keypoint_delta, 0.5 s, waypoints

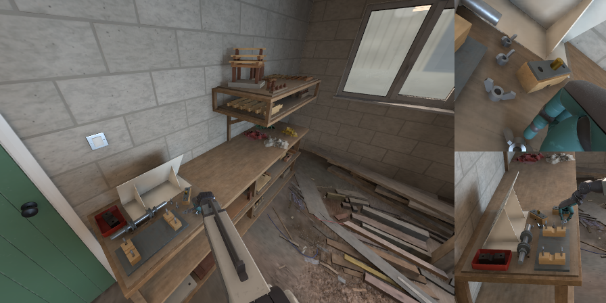R -184 844 664, 0 100 0, -55 0 83, 4, tips 15 30 121, 16 65 122, 7 34 79, -8 29 70, -17 31 61. Base. Camera 1685, 0 53 85, 100 0 0

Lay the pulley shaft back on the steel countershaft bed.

R499453499513499487494499516t500489501i500511501m499502506r499502507l499502509 B500500500
